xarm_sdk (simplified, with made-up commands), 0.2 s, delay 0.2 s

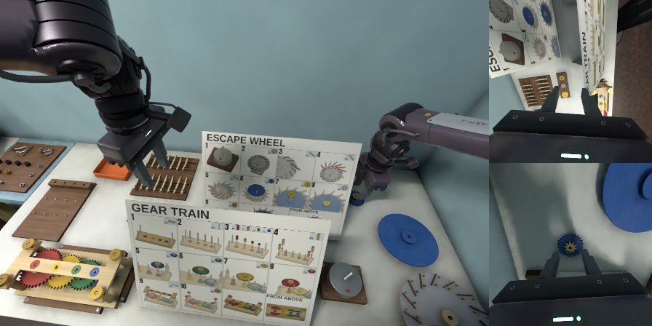R 511 -427 56, 0 0 -100, -99 12 0, 44. L 427 137 325, 0 0 -100, -90 43 0, 42. Base. Head -6 49. Camera 134 -10 668, 65 -7 -75, -10 -99 0
right.set_servo_cartesian([511.2, -427.1, 55.7, -180.0, -0.1, -97.0])
right.set_gripper_position(340)
left.set_servo_cartesian([427.2, 136.7, 324.7, -179.9, 0.1, -115.4])
left.set_gripper_position(328)
base.move(0.0, 0.0, 0.0)
head.move(-5.8, 48.7)

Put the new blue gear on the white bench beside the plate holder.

right.set_servo_cartesian([510.5, -428.1, 20.0, -179.9, -0.2, -97.1])
left.set_servo_cartesian([427.3, 136.6, 324.6, -179.9, 0.1, -115.4])
base.move(0.0, -0.1, 0.0)
